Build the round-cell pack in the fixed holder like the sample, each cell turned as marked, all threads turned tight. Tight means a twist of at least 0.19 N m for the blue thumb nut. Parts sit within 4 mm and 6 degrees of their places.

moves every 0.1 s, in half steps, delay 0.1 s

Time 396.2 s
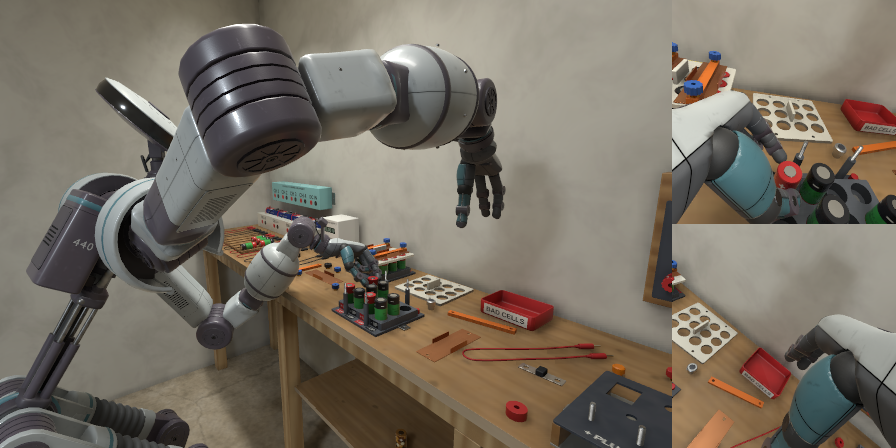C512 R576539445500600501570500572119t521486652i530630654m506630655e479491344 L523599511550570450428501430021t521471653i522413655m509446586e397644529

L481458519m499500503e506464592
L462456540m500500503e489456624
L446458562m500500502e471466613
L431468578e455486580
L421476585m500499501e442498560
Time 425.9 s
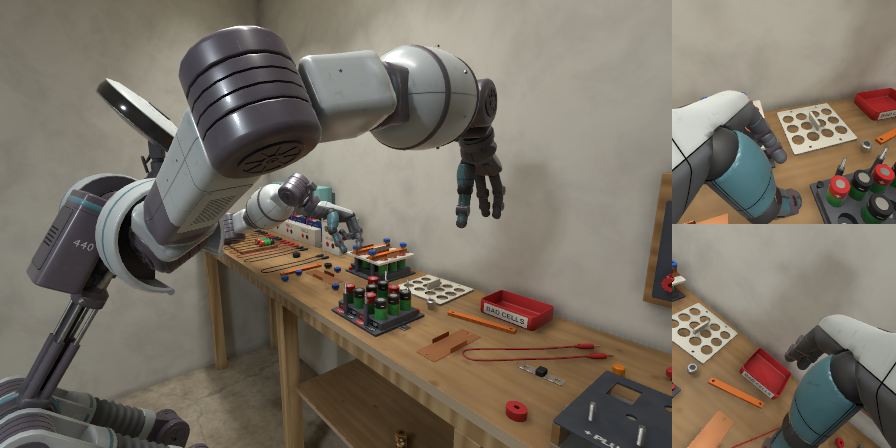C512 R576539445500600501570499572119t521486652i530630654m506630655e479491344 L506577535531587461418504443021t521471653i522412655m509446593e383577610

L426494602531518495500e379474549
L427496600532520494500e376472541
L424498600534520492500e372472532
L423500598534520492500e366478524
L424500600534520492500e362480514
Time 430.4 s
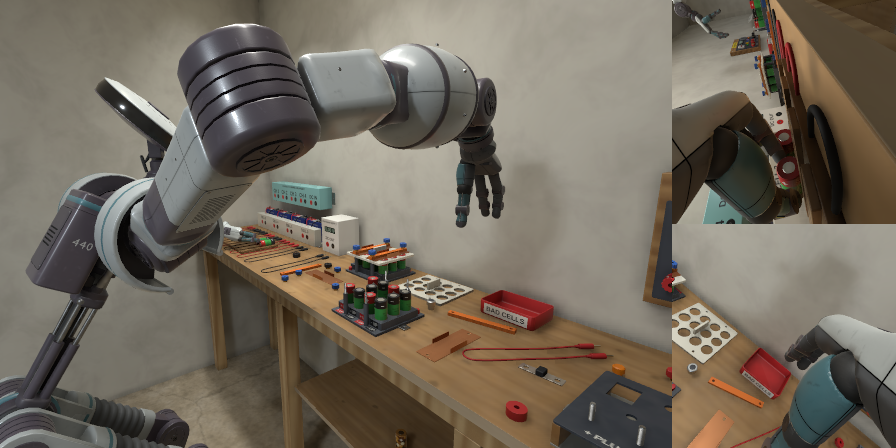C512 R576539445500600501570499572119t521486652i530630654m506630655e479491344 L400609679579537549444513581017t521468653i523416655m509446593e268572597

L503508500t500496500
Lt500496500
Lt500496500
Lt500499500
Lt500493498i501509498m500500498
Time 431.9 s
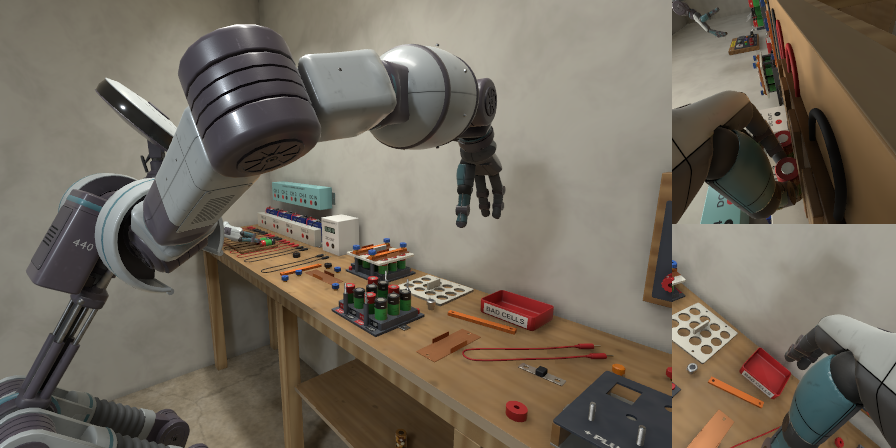C512 R576539445500600501570500572119t521486652i530630654m506630655e479491344 L401608679578538549443512581009t521461653i523417655m509446582e267572596

L526442464487494509500m500499498e492484499
L539430442482492513500e489474498
L552434422479492515500m500498498
L563442410476492515500
L566456404475490516500
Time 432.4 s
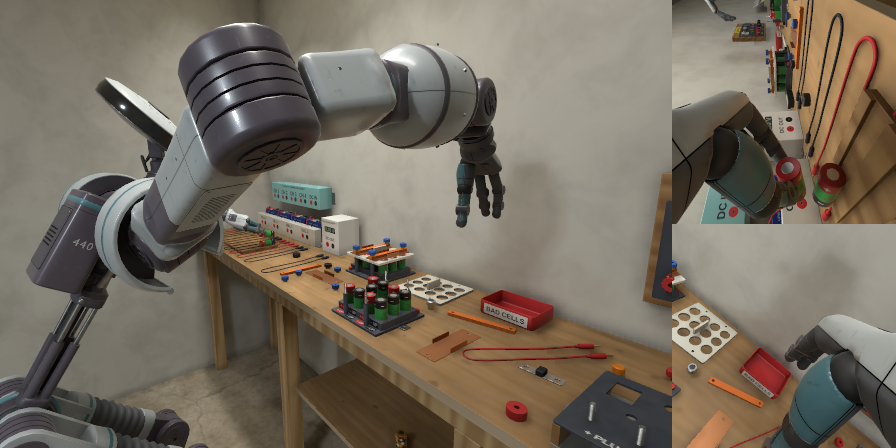C512 R576539445500600501570500572119t521486652i530630654m506630655e479491344 L410594665570553548436517575010t521461653i523417655m509444579e266566597

L570464402475490516500
L571468401475492516500
L572472398475492516500
L572474398475490516500
L572476398475490516500
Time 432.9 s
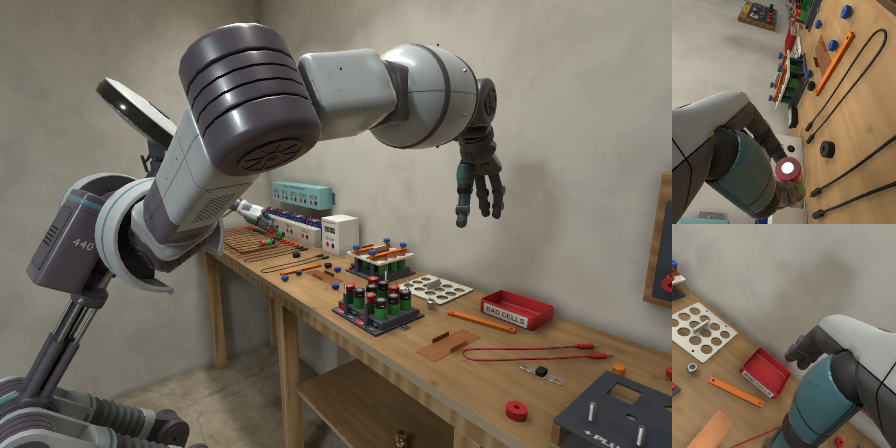C512 R576539445500600501570500572119t521486652i530630654m506630655e479491344 L430586635554575539425522562010t521461653i523417655m509444578e276565604

L571478401475490516500e577526538
L571480401475490516500e587528538
L570480399475490516500e596528536
L572482398475490516500e605526535
L570484399475490516500e612522532
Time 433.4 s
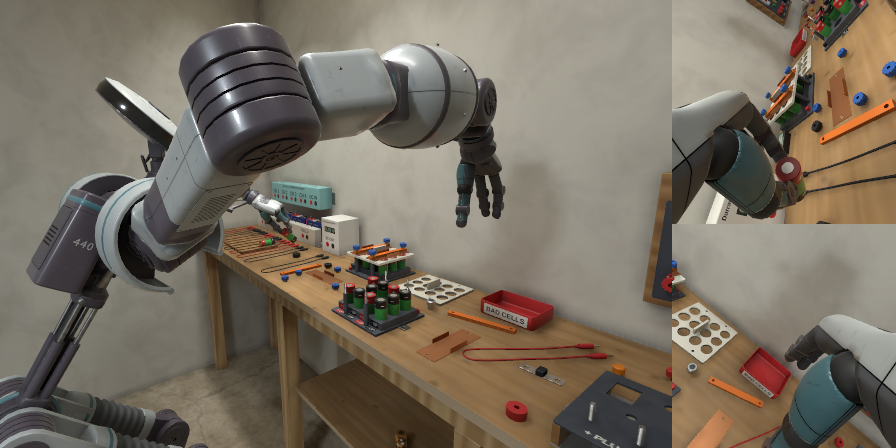C512 R576539445500600501570500572119t521486652i530630654m506630655e479490344 L446582610540588526417523550010t521461653i523417655m509444578e295572612

L570486399475490516500e616520527
L571486401475490516500e620516521
L571486401476492515500e625510515
L570488399476492515500e625508508
L570488399475490516500e627506501
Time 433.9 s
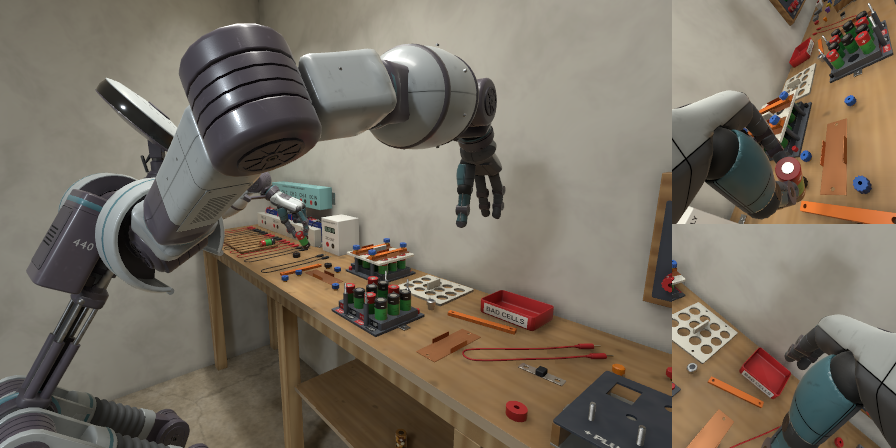C512 R576539445500600501570500572119t521486652i530630654m506630655e479491344 L465579582524597508409519537010t521461653i523417655m509444578e327576619

L571490401475490516500e624504496
L571492401476490515500e621502489
L571492401476490515500e616504482
L570492399476490515500e615502475
L568496400476490515500e612502470
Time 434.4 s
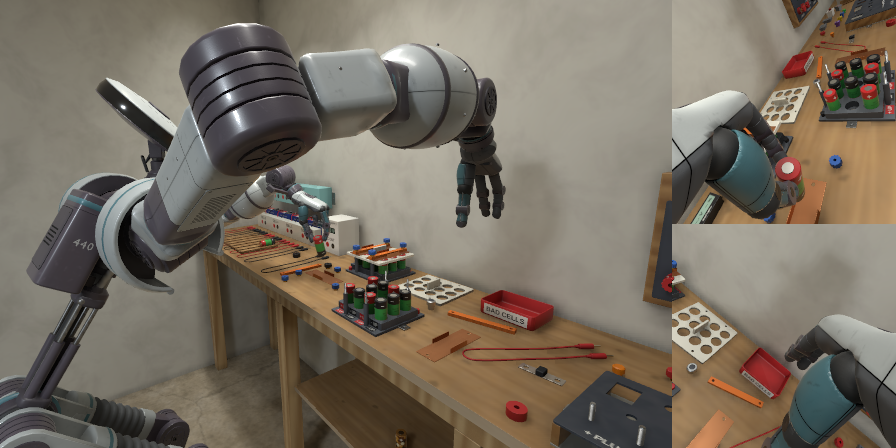C512 R576539445500600501570500572119t521486652i530630654m506630655e479490344 L484577555509599486404512524010t521461653i523417655m509444578e361577617

L570496402476490515500e607502464
L570496399478490514500
L570496399484492509500
L567498399489496505500
L566498397e592490450
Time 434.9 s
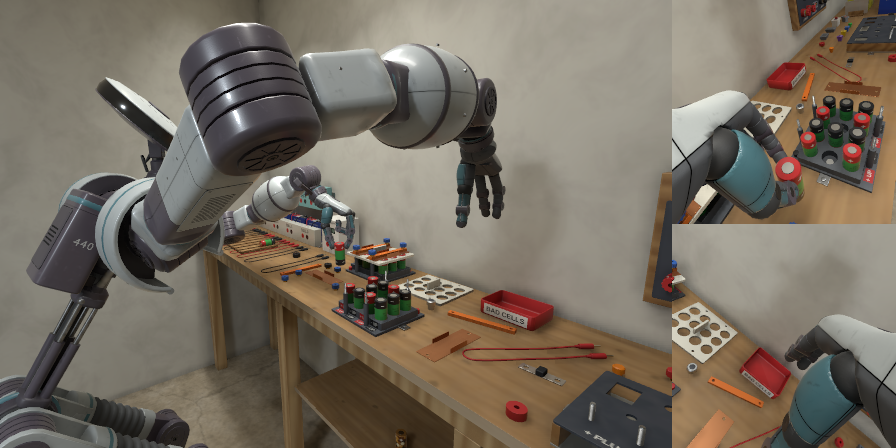C512 R576539445500600501570500572119t521486652i530630654m506630655e479490344 L504576524497594467401502515010t521461653i523417655m509444578e396577603

L568498396e586470455
L568500396e583468451
L567502399
L562508402
L558510410
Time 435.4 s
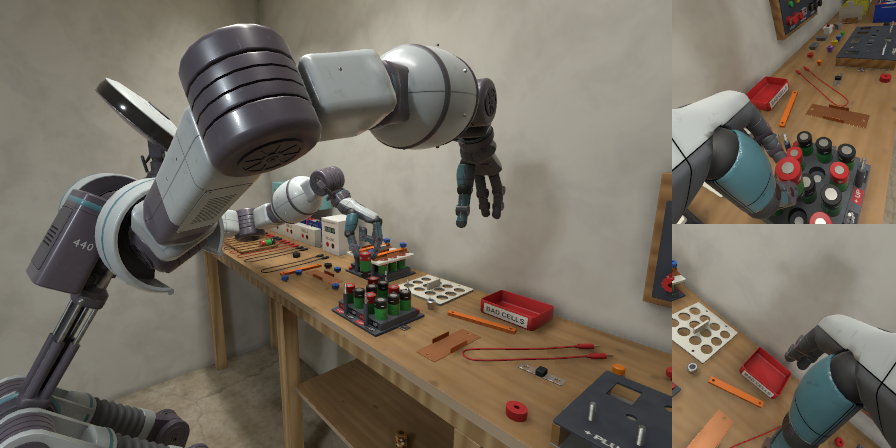C512 R576539445500600501570500572119t521486652i530630654m506630655e479491344 L522577496497594467401502515010t521461653i523417655m509444578e419572588

L545510433
L529506459
L513504483t504477493
hold
hold
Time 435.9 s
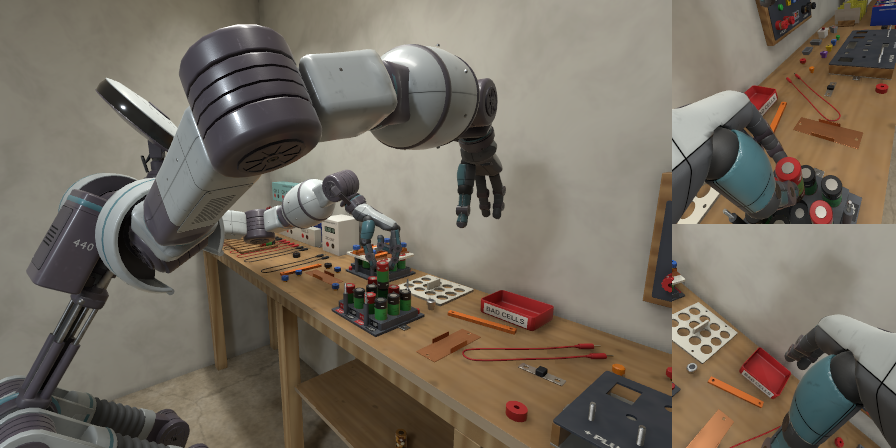C512 R576539445500600501570500572119t521486652i530630654m506630655e479491344 L529578486498594467401503515010t522461653i523417655m509444578e427572580

hold
hold
hold
L501508502498500501500
L501520504498500504500
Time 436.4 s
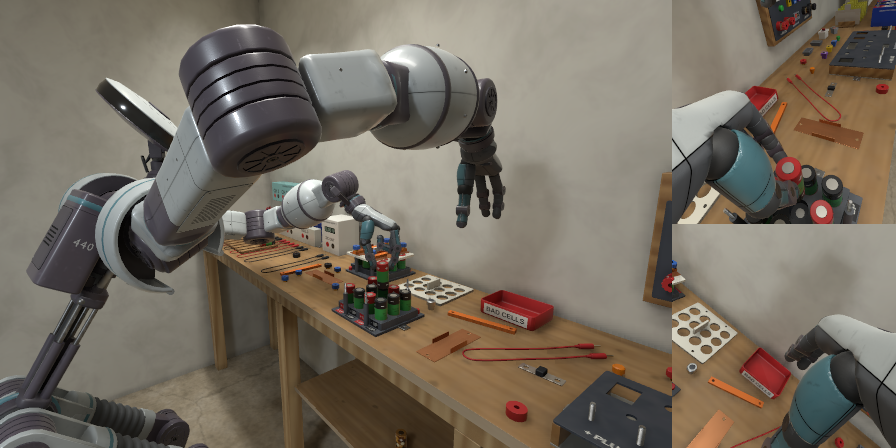C512 R576539445500600501570500572119t521486652i530630654m506630655e479491344 L529579486498594467401503515010t522461653i523417655m509444578e426572580

L500540507496500505500e491518504
L500554507
L499560506497500502500
L500556503
L500546500
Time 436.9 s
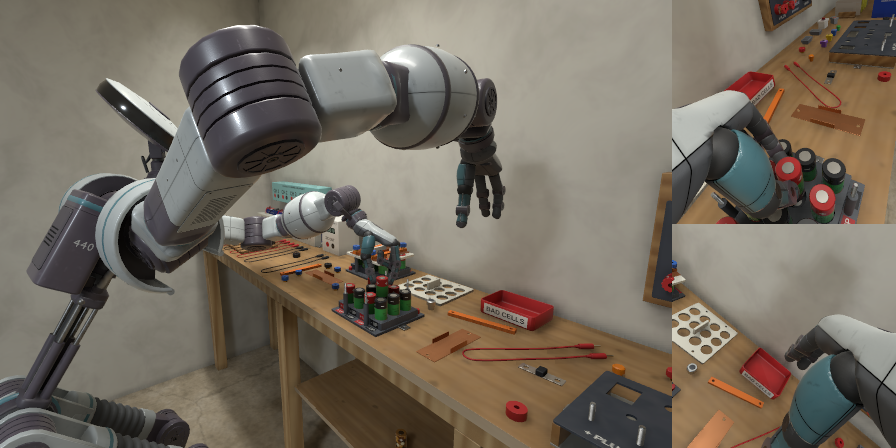C512 R576539445500600501570500572119t521486652i530630654m506630655e479491344 L529591487495593464401500515010t522461653i523417655m509444578e424578580

L500534500
L500522500
L500514500
hold
hold
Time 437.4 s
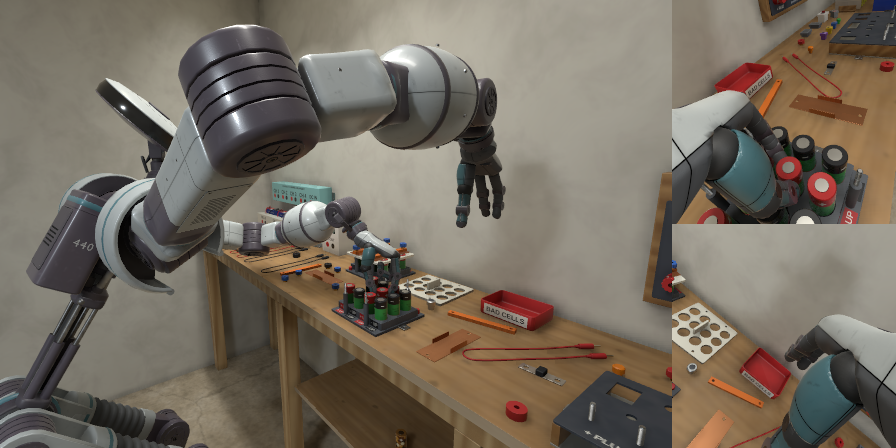C512 R576539445500600501570500572119t521486652i530630654m506630655e479491344 L529598487495593464401500515010t523461653i523417655m509444578e422584580

L501502502
hold
Lt501483495i503518495
Lt500494499i501506499
Lt500501500i500499500
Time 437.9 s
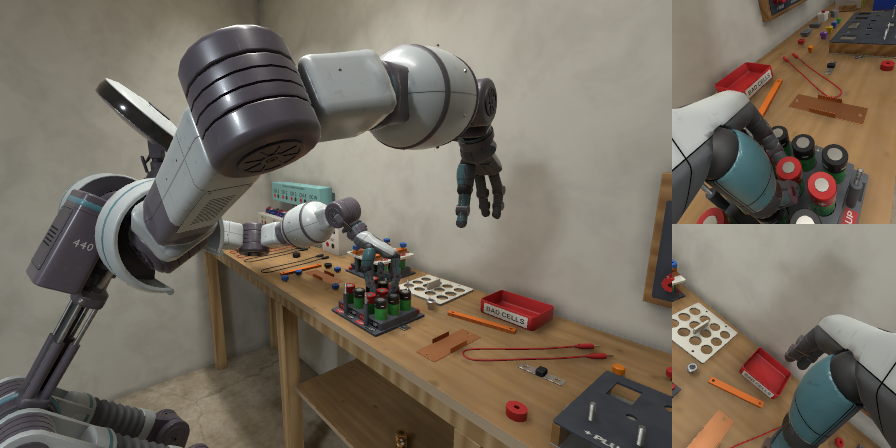C512 R576539445500600501570500572119t521486652i530630654m506630655e479491344 L529598487495593464401500515011t523462653i523417655m509444578e422584580

hold
Li500499500
Lt500501500
Lt499503500i499497500
Lt499508500i499494500m500501504
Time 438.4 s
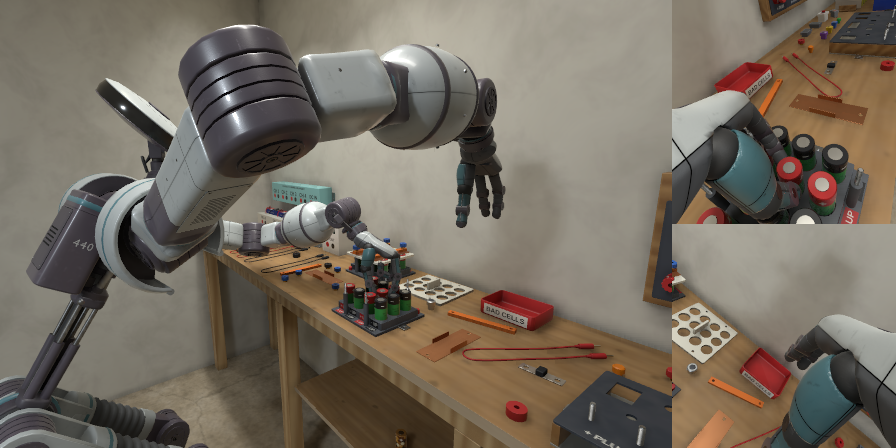C512 R576539445500600501570500572119t521486652i530630654m506630655e479491344 L529599487495593464401500515015t523464653i523414655m509444578e422584580

Lt498510500i499494500m500502509
Lt498509499i499494499m500502509
L500500500t498506499i499498499m500501509
L500492500m500500506
L497482502t499500500m500499505
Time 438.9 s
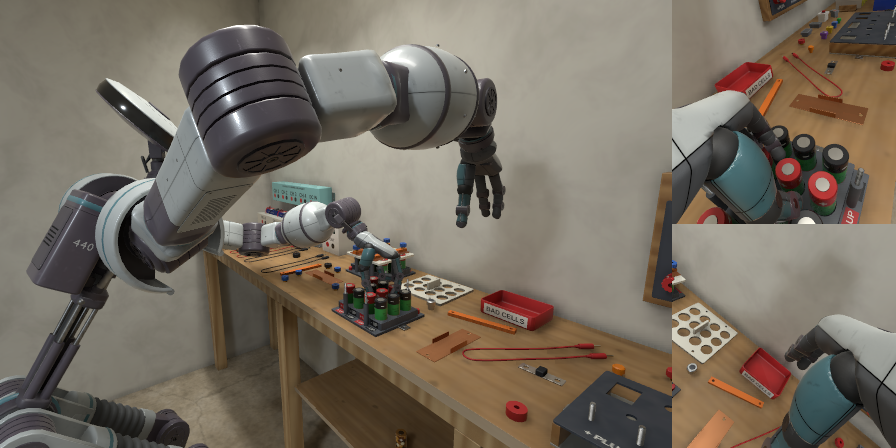C512 R576539445500600501570500572119t521486652i530630654m506630655e479491344 L529598487495593464401500515027t522474652i522408654m509446590e422584580

L491470514t500497501i500503501
L480466530e483478527
L463470557i500504500
L447476581t500497499i500504499
L438486598t500491498i501509498m500500497
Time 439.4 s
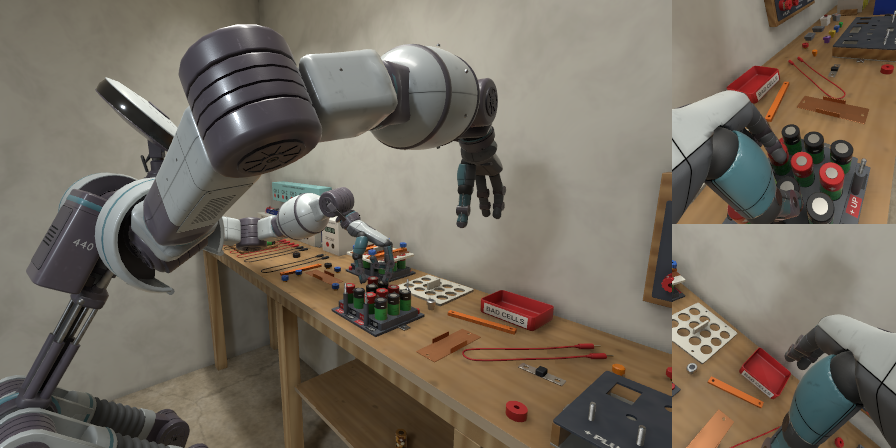C512 R576539445500600501570499572119t521486652i530630654m506630655e479491344 L523591496495593465401500514023t521472653i522411655m509445593e418580585

L434494603t500499500i500501500m499500500e414506565
L431500602t500498500i500502500m499500500e410504563
L431500602501502502500t500504501i500496501m500500502e407502559
L430502604506504498500i500498501e405502553
L430502604512506493500e402496549
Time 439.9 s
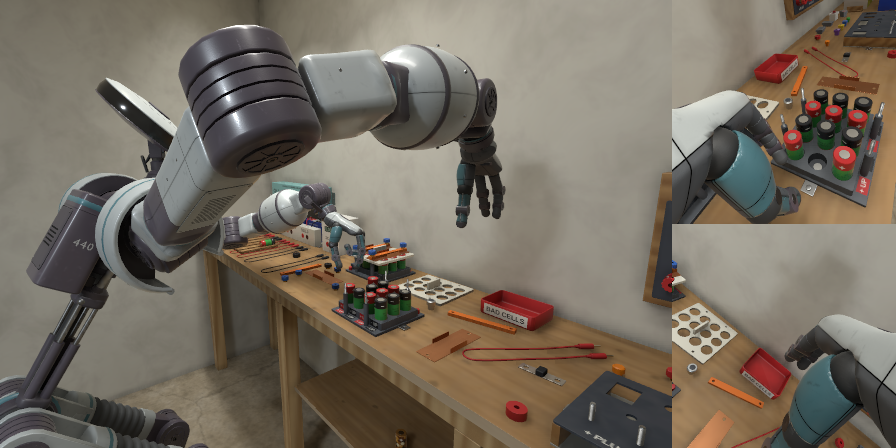C512 R576539445500600501570499572119t521486652i530630654m506630655e479491344 L503590526496594466401502515020t521470653i523413655m509445593e390582605

L430502601519510489500e401490548
L430502601525512487500t500501500e398486543
L429504599528512484500e394486538
L429504599528514484500e388488533
L429506599528514484500e387488526
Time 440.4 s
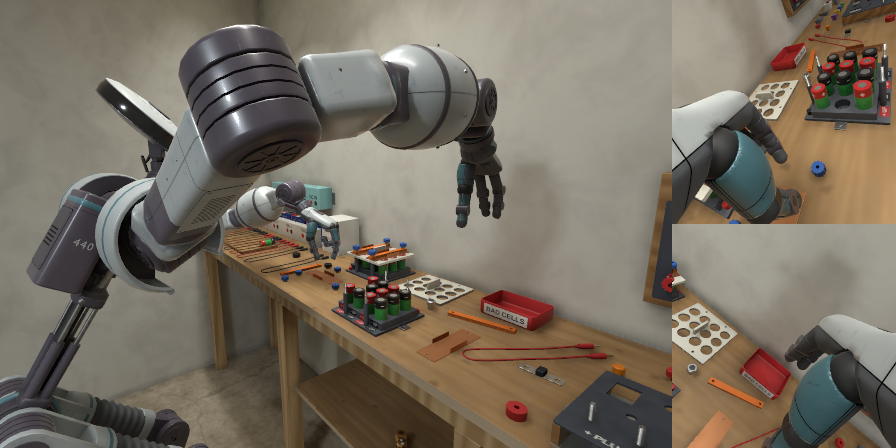C512 R576539445500600501570499572119t521486652i530630654m506630655e479491344 L486590551506599485404510525021t521471653i523413655m509445593e367579615

L432504600527512483500e383486519
L429506599527512483500
L428508598528514484500
L429508599528514484500
L429508599528512484500
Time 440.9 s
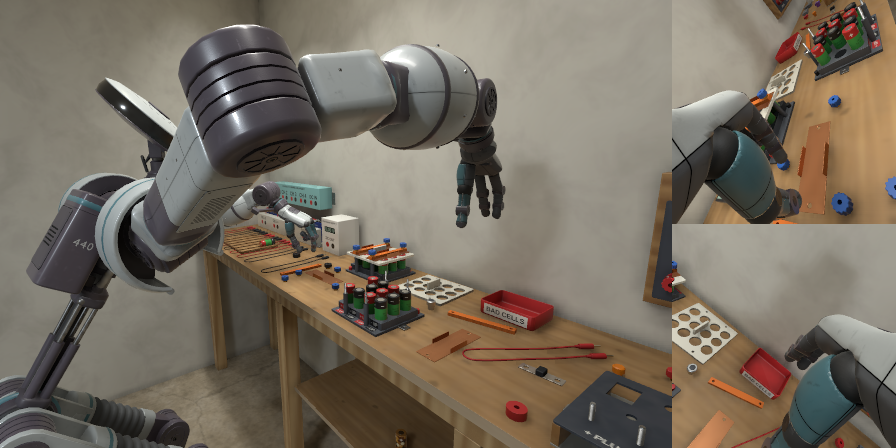C512 R576539445500600501570499572119t521486652i530630654m506630655e479491344 L466592582524596512411517542021t521471653i523413655m509445593e328576619

L429508599527512483500e376476487
L429510599527512483500e377470481
L429510599527512483500e382470475
L429510599528512484500e389468470
L430512601530514483500
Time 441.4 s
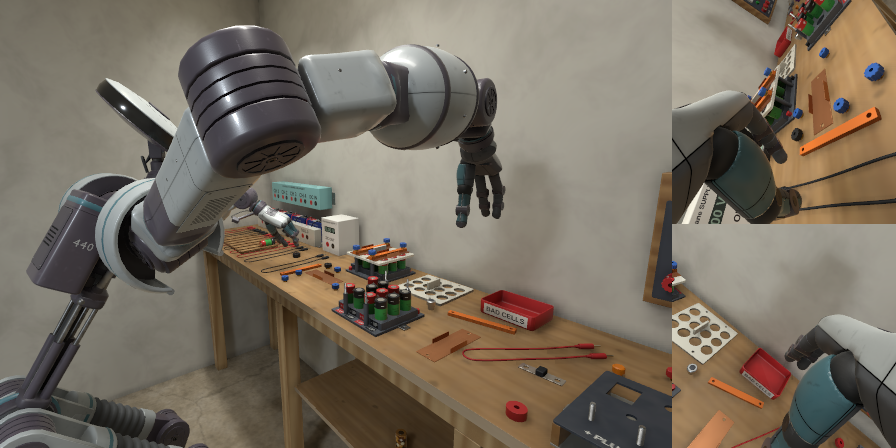C512 R576539445500600501570499572119t521486652i530630654m506630655e479491344 L449594606540587530419518555021t521471653i523413655m509445593e301571615

L430514601529514482500
L428516602527512483500
L430514601527512483500
L434514596528512484500
L436516592528512484500
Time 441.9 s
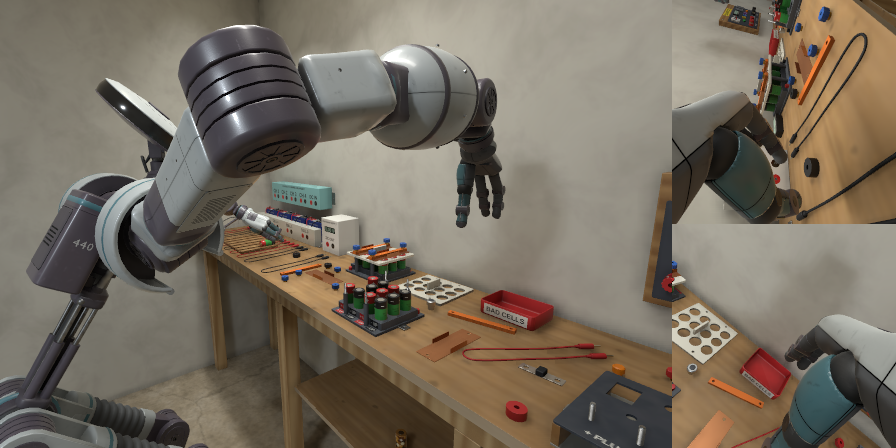C512 R576539445500600501570499572119t521486652i530630654m506630655e479491344 L429596636559567545430514570021t521471653i523413655m509445593e273561603

L439516589525512484500e461478477
L439518589525510484500
L439520589525510484500
L438524588525510484500
L446522579524510485500
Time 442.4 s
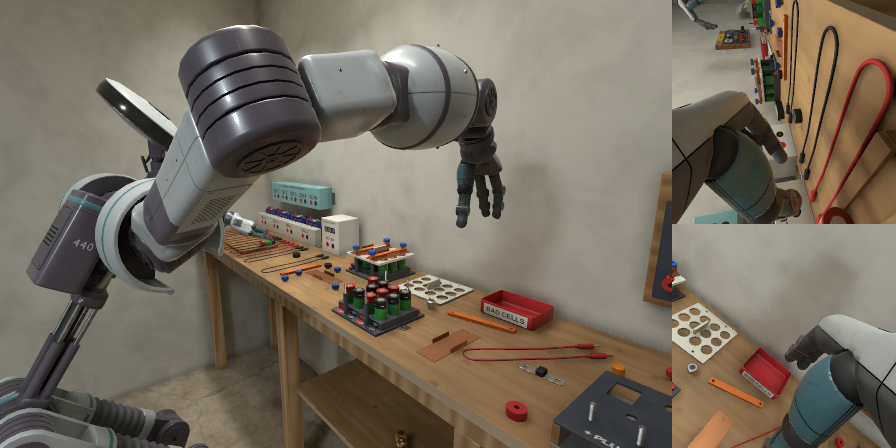C512 R576539445500600501570499572119t521486652i530630654m506630655e479491344 L413600661572546551440506580021t521471653i523413655m509445593e265559598

L463520557517506490500
L478514534511504495500
hold
hold
L502500499
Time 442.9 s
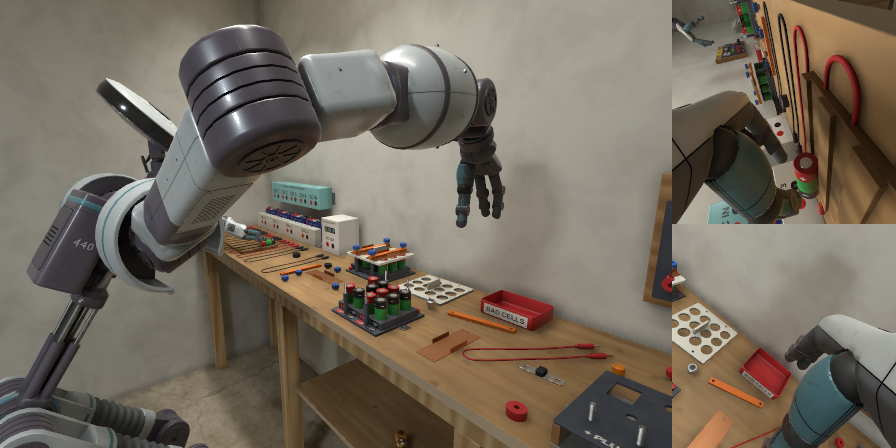C512 R576539445500600501570500572119t521486652i530630654m506630655e479491344 L408603669577538552444503582021t521471653i523413655m509445593e265562597

hold
L500504500
L500510500501498502500e500514497
L502520499e498520494
L500530497501498502500e501526494
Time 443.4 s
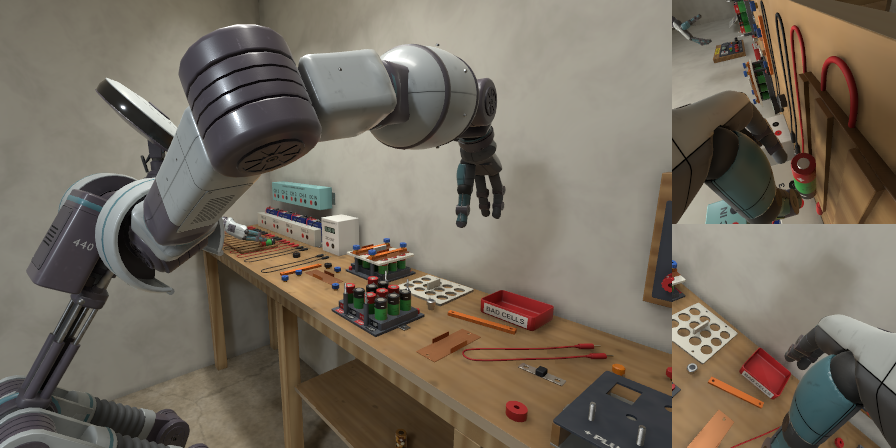C512 R576539445500600501570500572119t521486652i530630654m506630655e479491344 L408605669576538553443502582021t521471653i523413655m509445593e265564597

L500528500502496499500e501526494
L500522500e501524494
L500512500t500497500i500505499e503520498
L500506500t500496500i500507500e499514496
Lt500496500e502510499
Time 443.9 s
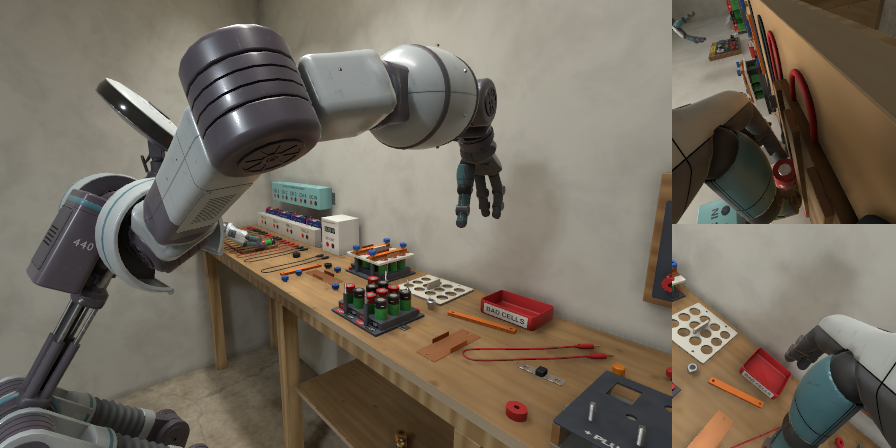C512 R576539445500600501570500572119t521486652i530630654m506630655e479491344 L408610669575537554441501581017t521469653i523416655m509445593e265570595

Lt500496500i500499500
Li500499499
Lt501494499i502510498m500500498
Lt501486496i503520495m500501496
Lt501485496i503521495
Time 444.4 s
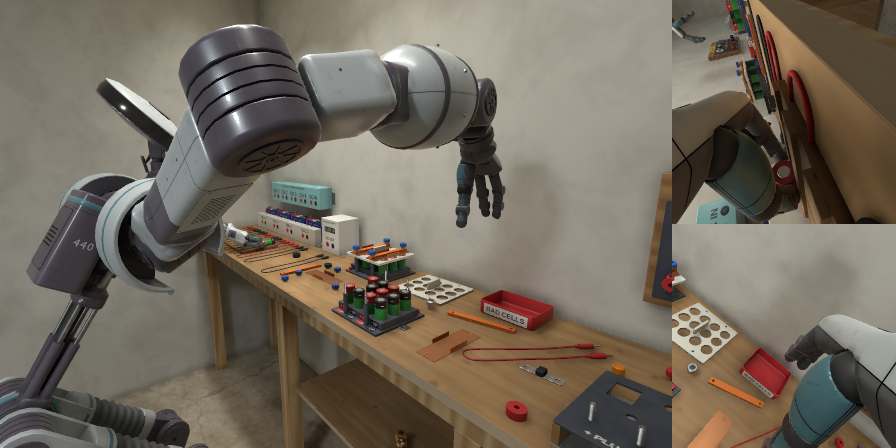C512 R576539445500600501570500572119t521486652i530630654m506630655e479491344 L408610669575537554441501581013t521466653i523419655m509446591e265570595

Lm500500496
Lt502484496i503517495m500500496
Lm500500496
Lm500500496
hold
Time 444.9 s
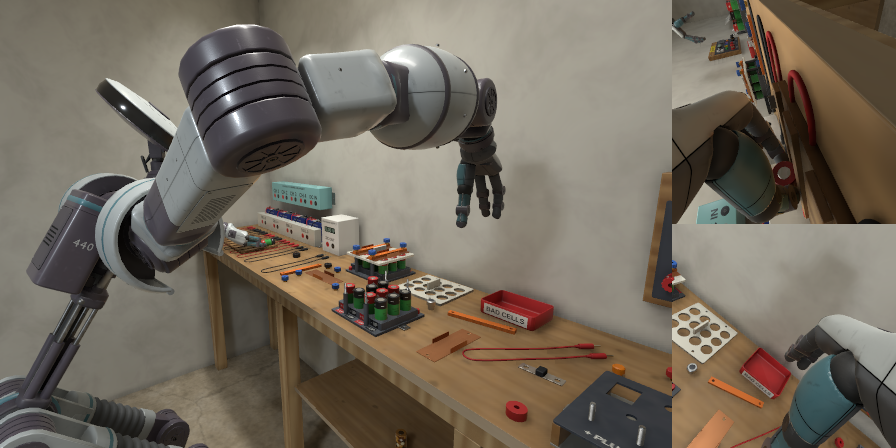C512 R576539445500600501570500572119t521486652i530630654m506630655e479491344 L408610669575537554441501581013t521466653i524420655m509446585e265570595

L498502501i502517495m500500496
hold
Lm500500496
hold
hold
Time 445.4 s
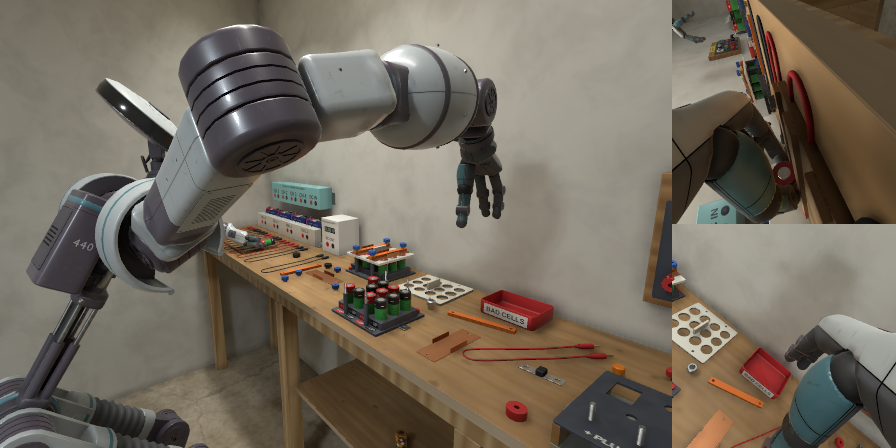C512 R576539445500600501570500572119t521486652i530630654m506630655e479491344 L408610669575537554441501581013t521466653i524420655m509446580e265570595

L502492499498500501500m500498499
L504482492497500502500e500500500
L517468473494498505500e497494500
L533460451489496508500e500488503
L549454432482492513500t502482495i502518495
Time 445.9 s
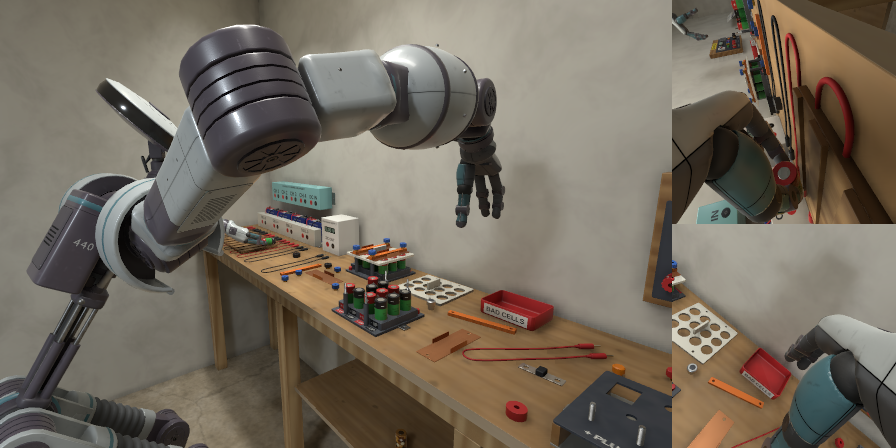C512 R576539446500600501570500572119t521486652i530630654m506630655e479491344 L410606665574542553440503580014t522467653i524420655m509444579e265570595

L559458417479492515500t502479494i503521493
L563464410477492517500t503476493i504524492
L566470404475492516500t502477493
L567472402473490517500
L568472400473490520500
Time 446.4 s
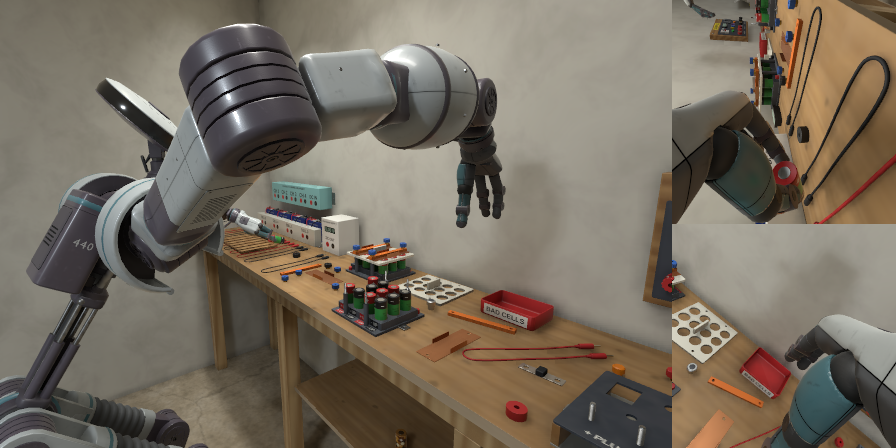C512 R576539445500600501570500572119t521486652i530630654m506630655e479491344 L427597639560564548432509572013t522466653i524420655m509444579e272566602

L572472398473490517500
L573474400473490517500
L571476401471490518500
L571476401471490518500e607532538
L570476399473490517500e612526534
